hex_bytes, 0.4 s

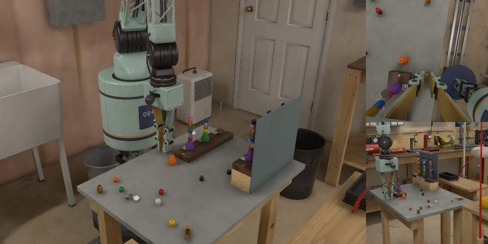R -64 657 1184, 0 100 0, -73 0 69, 15. Camera 682, 0 43 90, 100 -1 0

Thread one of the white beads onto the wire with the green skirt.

7DE7EC695800800800F0D
